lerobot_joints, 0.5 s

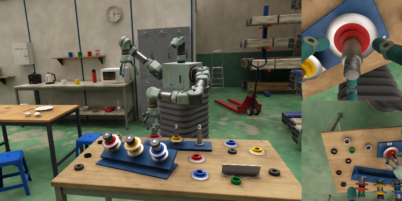R joints -28 133 56 112 -85 111 107, 373 -258 462, 0 0 -100, 0 100 0, 142, tips 0 -82 147, 71 41 147, -71 41 147. L joints 73 28 -82 106 -143 115 -19, 460 100 123, 0 0 -100, 53 -85 0, 69, tips 0 41 146, 38 -22 147, -37 -21 147. Torso joints 440. Base. Camera 1517 1171 647, -68 -70 -21, -71 70 -5
{"right_j1.pos": -28.3, "right_j2.pos": 133.3, "right_j3.pos": 56.2, "right_j4.pos": 111.8, "right_j5.pos": -85.0, "right_j6.pos": 111.3, "right_j7.pos": 107.0, "right_grip.pos": 100, "right_thumb_x.pos": 0.0, "right_thumb_y.pos": -81.8, "right_thumb_z.pos": 146.7, "right_index_x.pos": 70.7, "right_index_y.pos": 40.8, "right_index_z.pos": 146.7, "right_middle_x.pos": -70.7, "right_middle_y.pos": 40.8, "right_middle_z.pos": 146.7, "left_j1.pos": 73.0, "left_j2.pos": 28.3, "left_j3.pos": -82.2, "left_j4.pos": 106.4, "left_j5.pos": -142.7, "left_j6.pos": 114.8, "left_j7.pos": -19.3, "left_grip.pos": 49, "left_thumb_x.pos": 0.0, "left_thumb_y.pos": 41.3, "left_thumb_z.pos": 146.1, "left_index_x.pos": 37.9, "left_index_y.pos": -22.2, "left_index_z.pos": 146.8, "left_middle_x.pos": -37.2, "left_middle_y.pos": -21.2, "left_middle_z.pos": 146.8, "t1.pos": 440.2, "forward.pos": 0.0, "left.pos": 0.0, "turn_left.pos": 0.0}

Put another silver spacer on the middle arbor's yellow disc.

{"right_j1.pos": -28.4, "right_j2.pos": 133.3, "right_j3.pos": 56.2, "right_j4.pos": 111.7, "right_j5.pos": -85.1, "right_j6.pos": 111.3, "right_j7.pos": 106.9, "right_grip.pos": 100, "right_thumb_x.pos": 0.0, "right_thumb_y.pos": -81.8, "right_thumb_z.pos": 146.7, "right_index_x.pos": 70.7, "right_index_y.pos": 40.8, "right_index_z.pos": 146.8, "right_middle_x.pos": -70.7, "right_middle_y.pos": 40.8, "right_middle_z.pos": 146.8, "left_j1.pos": 80.6, "left_j2.pos": 21.7, "left_j3.pos": -80.6, "left_j4.pos": 101.7, "left_j5.pos": -138.8, "left_j6.pos": 120.5, "left_j7.pos": -20.3, "left_grip.pos": 47, "left_thumb_x.pos": 0.0, "left_thumb_y.pos": 41.4, "left_thumb_z.pos": 146.1, "left_index_x.pos": 35.8, "left_index_y.pos": -21.1, "left_index_z.pos": 146.8, "left_middle_x.pos": -35.6, "left_middle_y.pos": -20.6, "left_middle_z.pos": 146.8, "t1.pos": 440.1, "forward.pos": 0.0, "left.pos": 0.0, "turn_left.pos": 0.0}
